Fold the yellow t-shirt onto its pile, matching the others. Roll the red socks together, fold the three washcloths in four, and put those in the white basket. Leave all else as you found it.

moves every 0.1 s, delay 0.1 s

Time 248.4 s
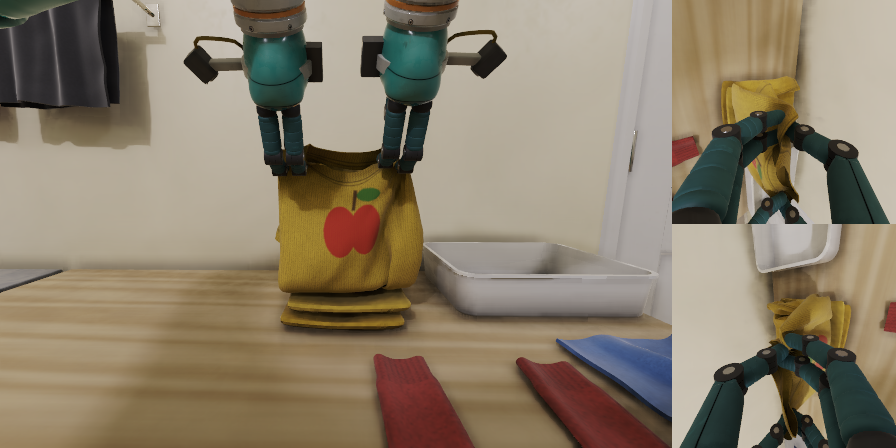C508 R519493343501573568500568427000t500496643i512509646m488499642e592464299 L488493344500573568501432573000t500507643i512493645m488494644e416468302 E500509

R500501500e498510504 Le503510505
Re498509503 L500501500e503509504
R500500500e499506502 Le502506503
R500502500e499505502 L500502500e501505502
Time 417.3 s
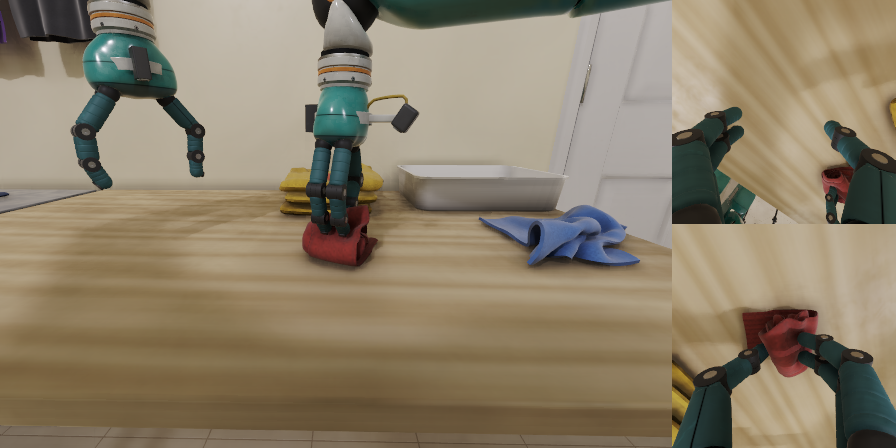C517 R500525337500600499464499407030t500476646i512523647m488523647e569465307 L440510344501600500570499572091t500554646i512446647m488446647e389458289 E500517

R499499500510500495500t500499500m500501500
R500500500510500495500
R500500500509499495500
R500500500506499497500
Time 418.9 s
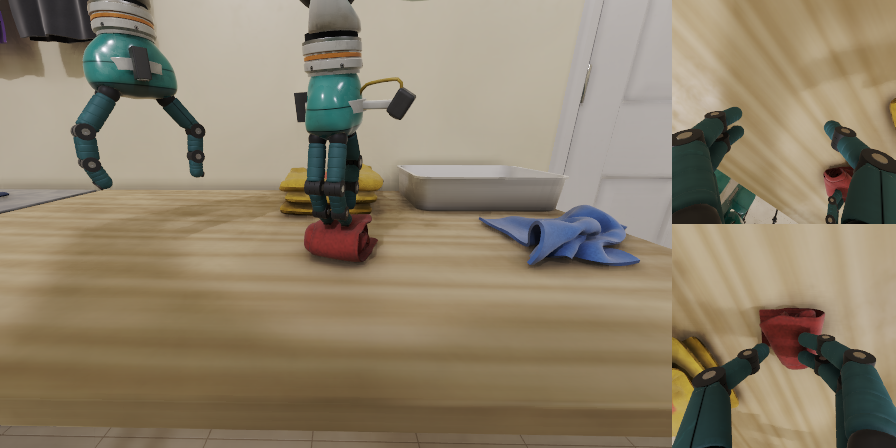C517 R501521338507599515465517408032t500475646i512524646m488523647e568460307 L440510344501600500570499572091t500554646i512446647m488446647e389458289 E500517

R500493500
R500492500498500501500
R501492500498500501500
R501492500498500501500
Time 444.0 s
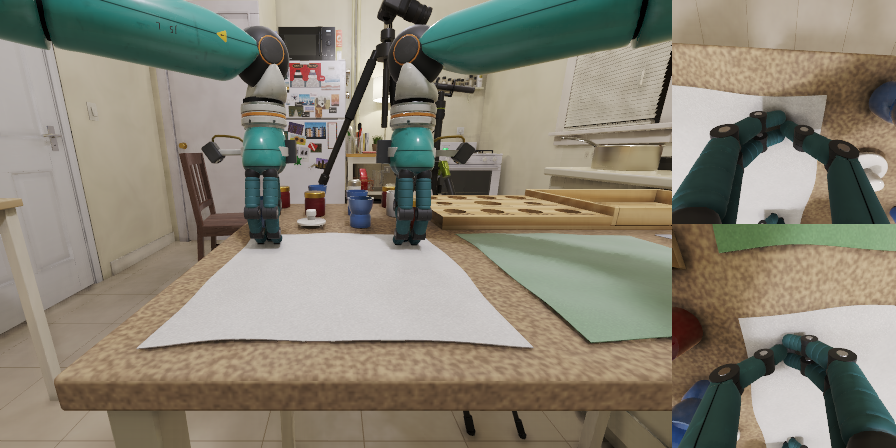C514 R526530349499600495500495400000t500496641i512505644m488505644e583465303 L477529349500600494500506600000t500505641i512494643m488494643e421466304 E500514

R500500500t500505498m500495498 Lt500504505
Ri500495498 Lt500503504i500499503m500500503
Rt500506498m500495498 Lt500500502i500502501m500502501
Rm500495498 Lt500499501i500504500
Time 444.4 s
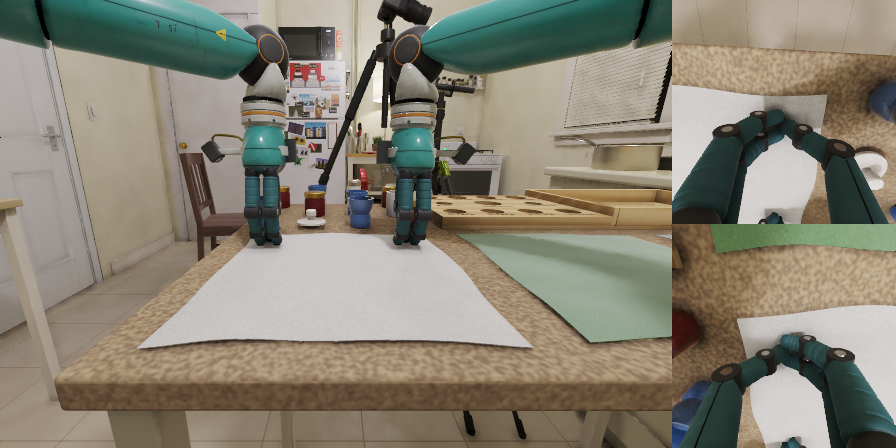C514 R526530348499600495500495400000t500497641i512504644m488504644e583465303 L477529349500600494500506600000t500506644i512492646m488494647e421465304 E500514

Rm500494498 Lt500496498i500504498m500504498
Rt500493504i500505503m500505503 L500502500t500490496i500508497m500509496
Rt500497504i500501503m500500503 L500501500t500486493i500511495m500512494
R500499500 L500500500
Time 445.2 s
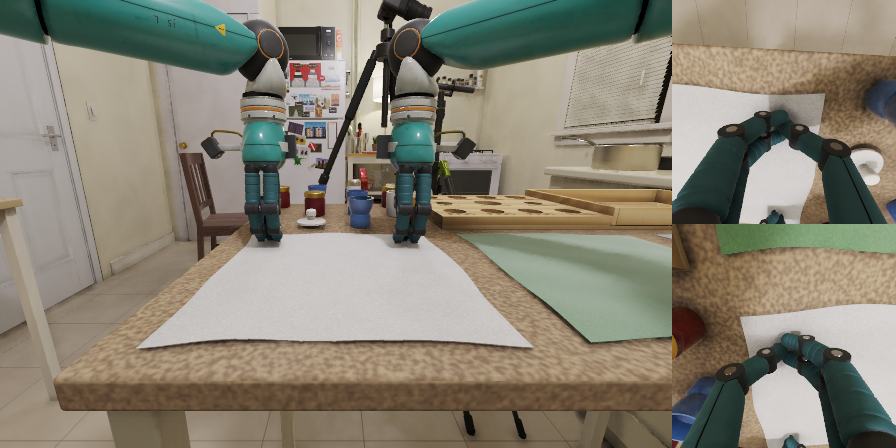C514 R526528349499600495500495400000t500495645i512505646m488505647e583465303 L477527349500600494500506600000t500502644i512496646m488497646e420465303 E500514

R500494501t500491501i500508500m500508500 L500496501t500510501i500492500m500491500
R500498502i500507500m500507500 L500498501t500511502i500492501m500492501
R500500502501500500500t500490501i500509500m500509500 Lt500512502i500490501m500490501
Ri500506501 L501500501t500508501m500493501
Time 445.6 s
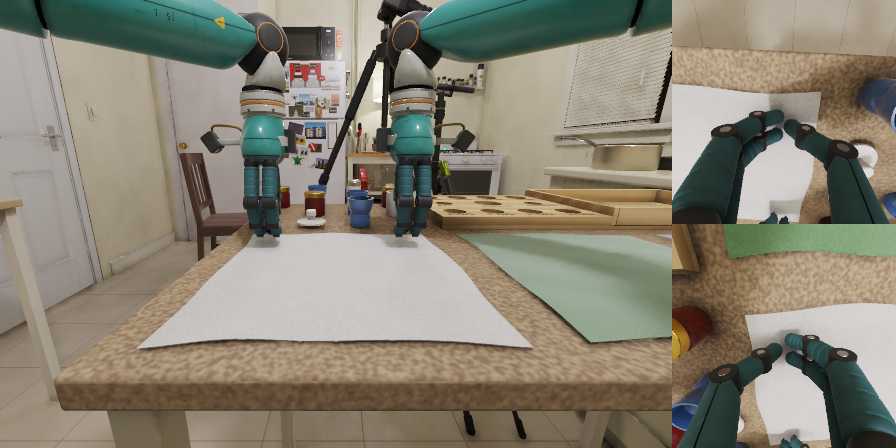C514 R526526350500600495500495400005t500488645i512510646m488510646e582464303 L477526349500600495500505600003t500511645i512491646m488491646e420464303 E500514

R500500501t500492500i500508500m500508500 L500500501t500508500i500491500m500491500
Rt500495500i500505500m500505500 L500500501501500500500t500505500i500495500m500495500
R500501501t500492500i500508500m500509500 L500501502t500507500i500492500m500492500
Rt500496500i500504500m500505500 Li500496500m500496500
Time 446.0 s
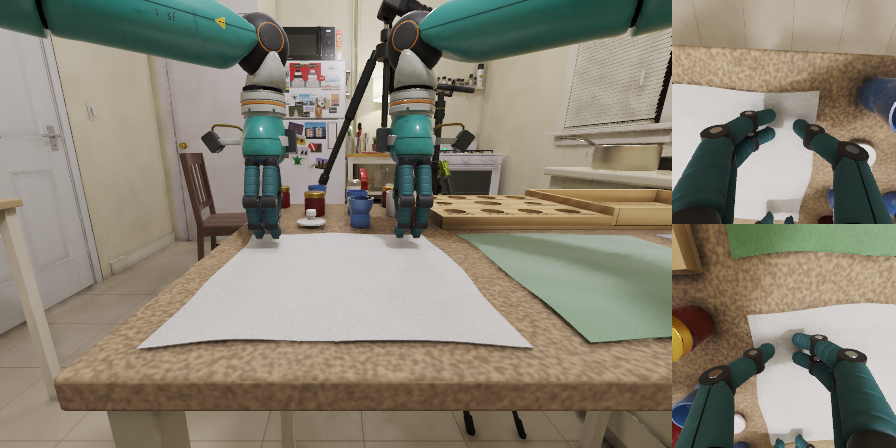C514 R526526350500600496500496400020t500481645i512517646m488517646e582464303 L477526350500600496501504600019t500519645i512482646m488483646e421464303 E500514

Rt500492500i500509500m500509500 Lt500508500i500491500m500491500
R499501500t500496500i500504500m500504500 L500501500t500504500i500496500m500496500
Rt500492500i500509500m500508500 Lt500508500i500492500m500492500
R500501501t500494500m500507500 L500501500t500506500i500493500m500493500
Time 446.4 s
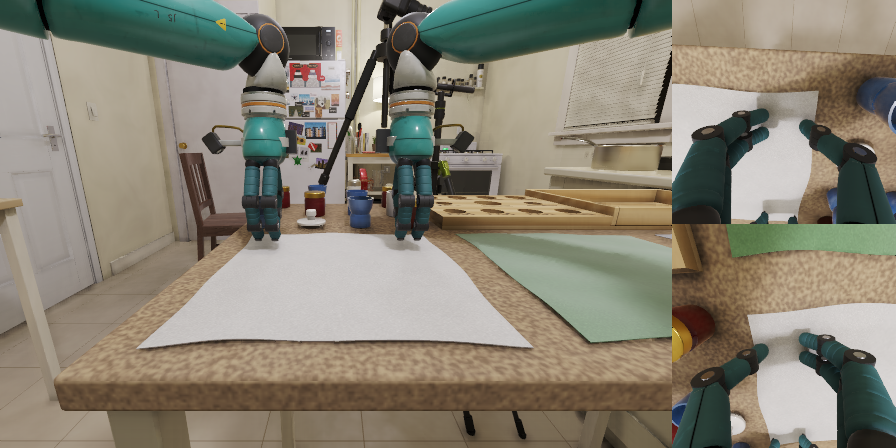C514 R526527350500600496500496400034t500474646i512525646m488525646e582464303 L477526350500600496501504600033t500526646i512475646m488475646e421464304 E500514

R501502501 L500502500
R500503500m500503500 L500503500
R500503500 L499503500t500501500
R500503500 L499502500
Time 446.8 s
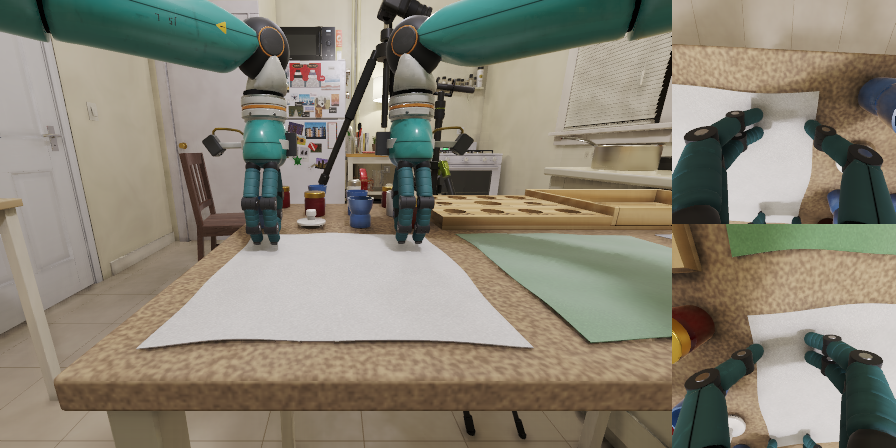C514 R526528350500600496500496400045t500468646i512530646m488531646e582464304 L477527350500600496501504600045t500531646i512469646m488469647e421464304 E500514

L500502500
R500501500
hold
hold
hold
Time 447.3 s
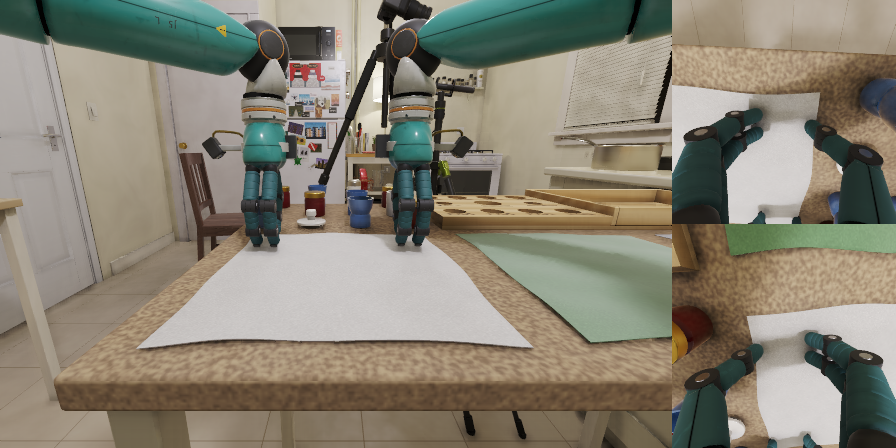C514 R526528350500600496500496400045t500468646i512530646m488531646e582465304 L477528350500600496501504600046t500532646i512469646m488469647e421465304 E500514

R500501499 L500502500
R500503499 L500503500
R500504500 L500504500
R500504500 L500505500
R500504500 L500506500t500501500
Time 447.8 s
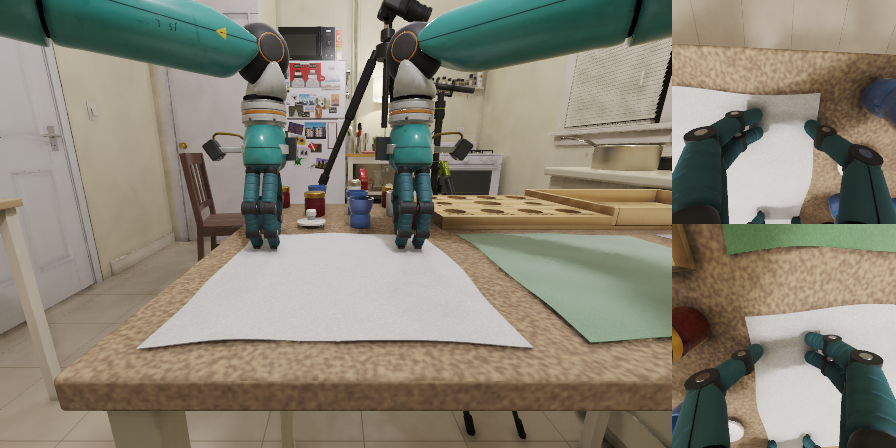C514 R526529350500600496500496400045t500468646i512530646m488531646e582465304 L477528350500600496500504600045t500531645i512469646m488469647e421465304 E500514

R500505500500500500500
hold
Lt500502501
hold
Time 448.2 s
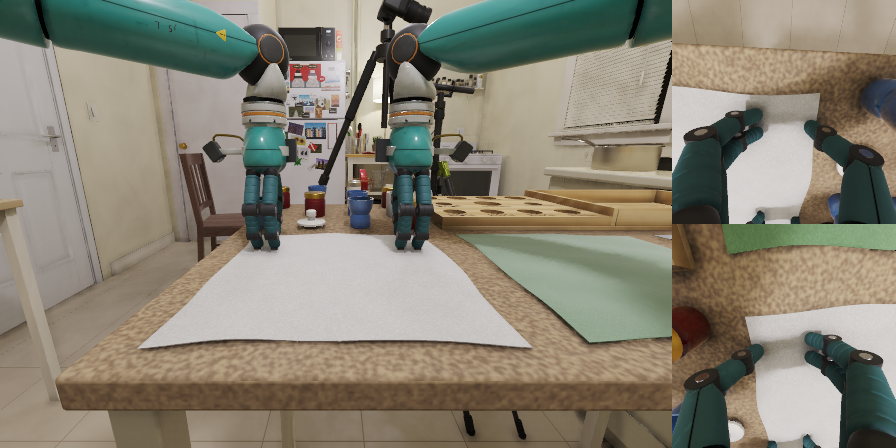C514 R526530350500600497500497400045t500469645i512530646m488531646e582465304 L477529351500600497500503600045t500531645i512469646m488469647e421465304 E500514

Rt500498500
Rt500498501
Lt500503501
hold
R500505500
hold
Rt500498501
Lt500504501
Lt500504502
Rt500497501
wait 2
R500505500499500500500 L500506500499500500500t500504501
R500504500500500500500 L500506500500500500500
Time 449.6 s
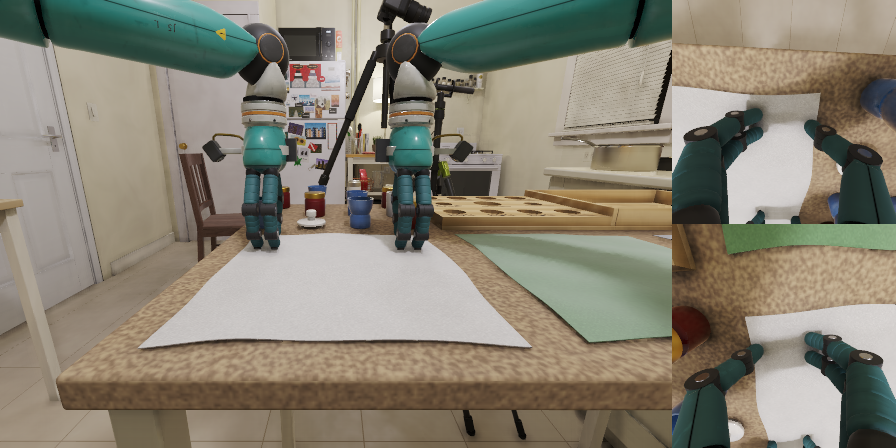C514 R526530350500600497500497400045t500468645i512531646m488531646e583465304 L477528351500600497500503600045t500531646i512469646m488469647e420465304 E500514

R500504500500500500500 L500505500t500505501
R500505501500500500500 L500505500500500500500
hold
hold
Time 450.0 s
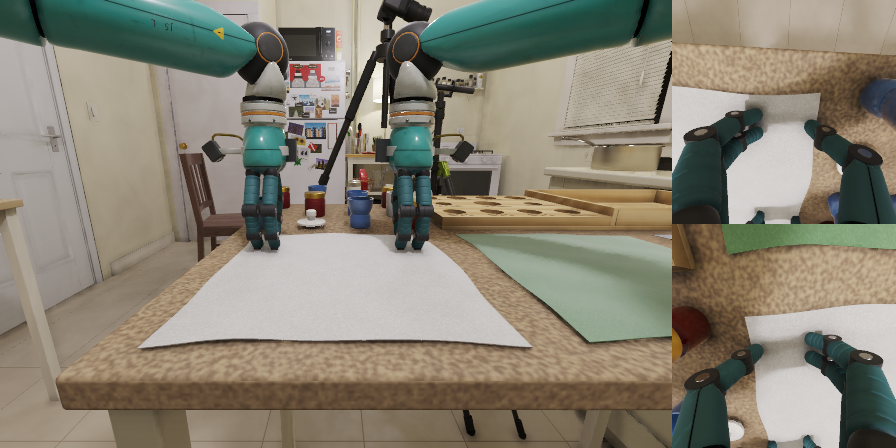C514 R526530350500600499500499400045t500469645i512530646m488531646e583465303 L477529350500600499500501600045t500531646i512469646m488469647e420465304 E500514

L500505501
Rt500496501i500501500
hold
Rt500498501i500500501 L500506501t500503500m500501500
R500505500t500503500i500498500m500498500 Lt500498500i500501500
Rt500509498i500493499m500493499 L500505500t500493498i500505499m500505499
R500505499t500516496i500488498m500489498 L500505499t500487497i500509498m500510498
Rm500490498 Lt500484496i500511498m500513498
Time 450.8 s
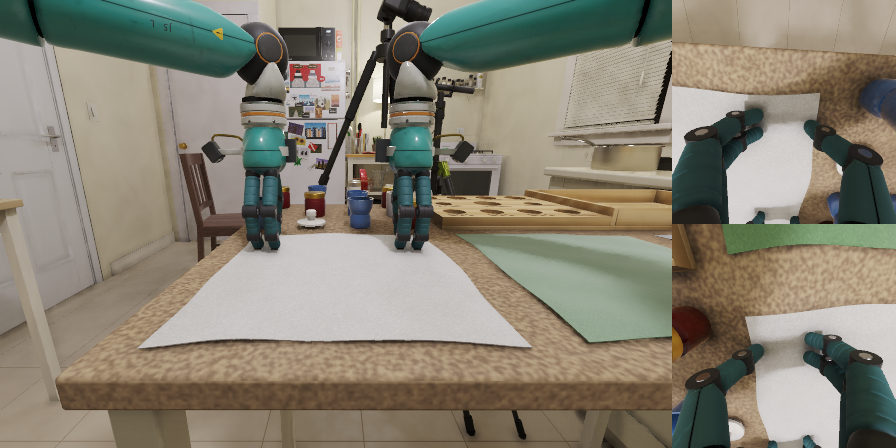C514 R526530350500600499500499400041t500470645i512530646m488528646e583465303 L477529351500600499500501600043t500530645i512471646m488470646e419465303 E500514

R501504499t500514496i500488498m500491498 L500505497t500485496i500509498m500511498
R501504500t500491503i500501501m500505502 Li500507499m500508499
L500504500t500511503i500494502m500494502
R500501501i500506502 L500501501i500492503m500492503
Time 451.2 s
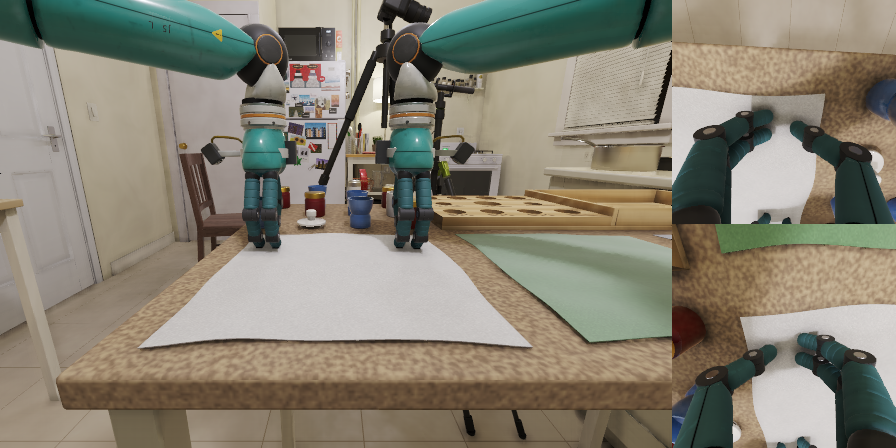C514 R526530349500600498500498400024t500481643i512523645m488521645e584466303 L477529349500600498500502600017t500515641i512481644m488479644e419465303 E500514

R500501501t500491502i500506502m500506501 Lt500512504m500491503
Rt500492502m500505501 Lt500508502i500493502m500492502
Rt500493502 Lt500506502m500493502
Rt500493501i500504501m500501500 L500503500t500506502i500495501
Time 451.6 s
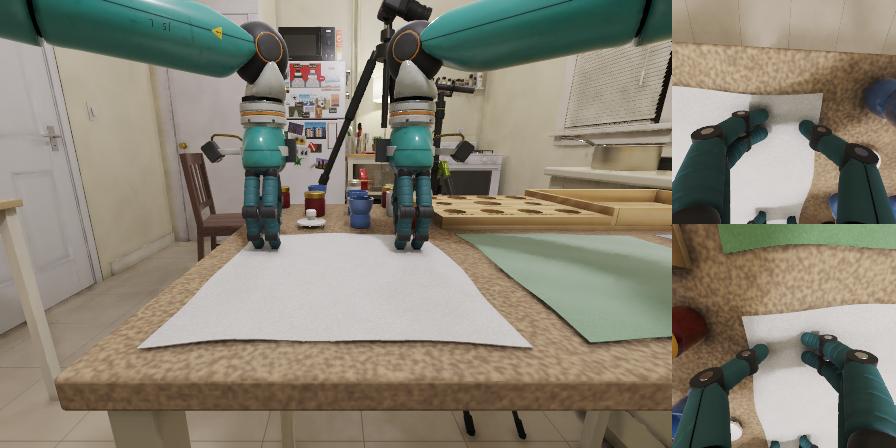C514 R526530349500600498500498400036t500474645i512527647m488527647e584465303 L477529350500600499500501600034t500526645i512475646m488474646e419465303 E500514

Rt500494501i500503501m500499500 L500503500
L500503500i500497501
R500501501i500502501 L500502500
R500500501t500502500i500497500m500498500 L500501499
R500498500t500507499i500494499m500495499 L500499499i500499500m500498500
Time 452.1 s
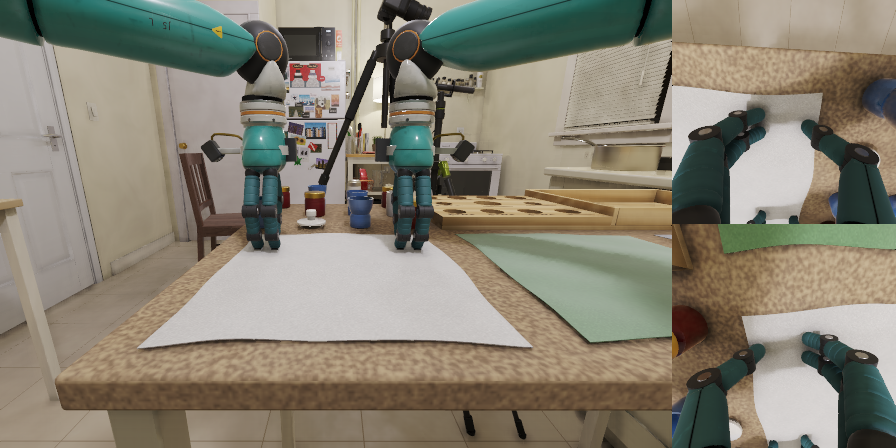C514 R526529349500600498500498400040t500470646i512528647m488527647e584465303 L477529350500600499500501600040t500528646i512471647m488471647e419465303 E500514

R500496500t500512497i500491497m500493498 L500497499i500501500
R500494499 L500495499i500502499m500501499
R500494499t500503499i500498499m500499499 L500494498t500499499m500502499
R499495498t500492501i500507501m500506501 L500495498t500502499i500498499m500499499
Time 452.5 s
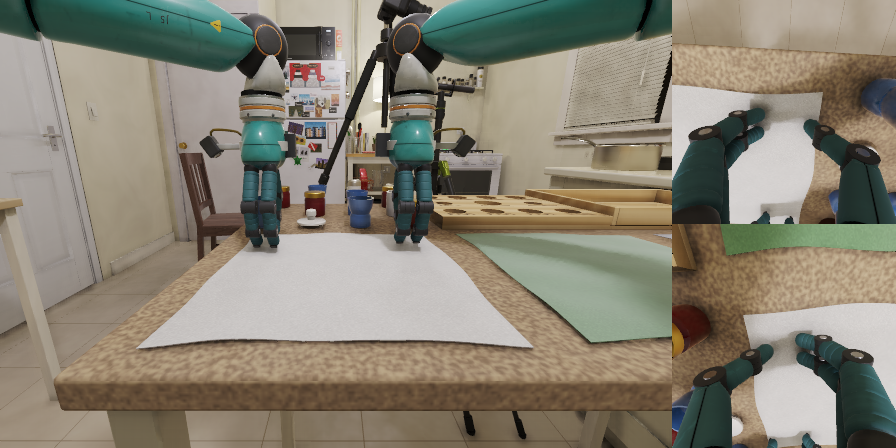C514 R526528349500600498500498400023t500481643i512520645m488521645e584464303 L477527349500600498500502600043t500531646i512472647m488470647e419464303 E500514

R499497497t500487503i500511502m500510502 L501497498t500501499i500497500
R499498497t500490502i500509502m500508502 L501499497t500505500i500494500m500495500
R499499496t500490501i500509501m500509501 L501499495i500495500
R499499495501500500500t500495500m500505500 L500499494t500505500i500494500m500495500
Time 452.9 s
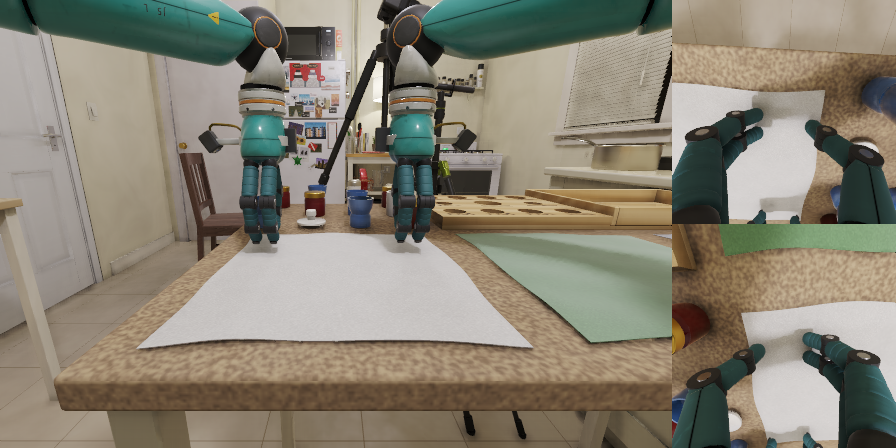C514 R525526348500600498500498400042t500470645i512529647m488529647e584464303 L478526348500600498500502600048t500533646i512468647m488468647e418463303 E500514

R498500494t500492500i500508500m500508500 L501499494501500500500t500505500i500494500m500494500
R498500493t500496500i500505500m500504500 L502499493t500505500i500495500
R498499492t500492500i500508500m500508500 L502500492t500506500i500494500m500494500
R498499491t500496500i500505500m500505500 L502500491t500505500m500495500
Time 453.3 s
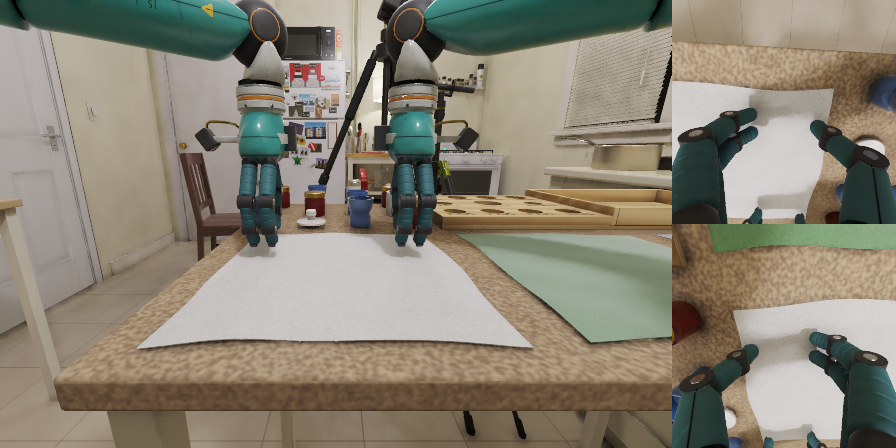C514 R525526345500600499500499400057t500462645i512536647m488536647e586463302 L478525345500600500500500600059t500539646i512462647m488463647e417463302 E500514

R498500491t500492500i500508500m500508500 L501500491t500507500i500493500m500493500
R499500491t500496500i500504500m500505500 L501499491t500505500i500495500
R498499490t500492500i500508500m500508500 L502499490t500507500i500493500m500493500
R498499490t500495500i500505500m500505500 L503500490
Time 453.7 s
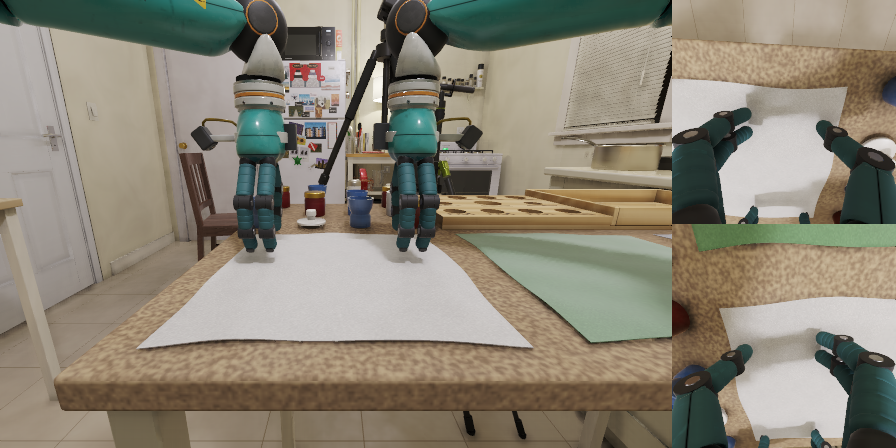C514 R524525341500600499500499400071t500456645i512543647m488543647e587463302 L479525341500600500500500600072t500545646i512456647m488456647e415463302 E500514

R498500490t500492500i500508500m500508500 L503500490t500507500i500493500m500493500
R498500490t500495500i500505500m500505500 L502500490
R498500490t500493500i500508500m500508500 L502499490t500507500i500493500m500493500
R498500490i500505500m500504500 L502499490t500504500i500496500m500496500
